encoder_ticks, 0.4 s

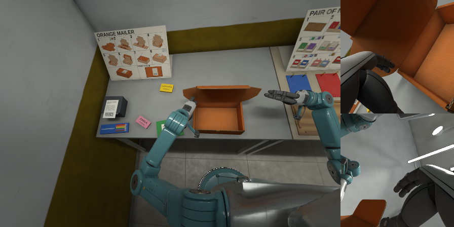R joints 28 16 -14 90 133 -72 -113, 466 -46 1056, 31 95 -10, -44 24 86, 56, tips 15 11 124, 21 82 125, 4 82 125. L joints 13 45 -5 133 41 -81 13, 437 276 933, 10 5 -99, -93 36 -7, 96, tips 17 21 118, 21 -115 119, 4 -115 120. Torso joints 305. Base. Camera 149 251 1648, 37 16 -91, 5 -99 -15
2370,2228,1888,3070,3558,1232,758,56,15,11,124,21,82,125,4,82,125,2200,2565,1986,3562,2514,1121,2191,96,17,21,118,21,-115,119,4,-115,120,305,0,0,2048

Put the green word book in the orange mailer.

2369,2228,1888,3071,3558,1233,758,56,15,11,124,21,82,125,4,82,125,2073,2562,2128,3561,2465,1106,2293,96,15,21,118,21,-115,119,4,-116,120,305,0,0,2048
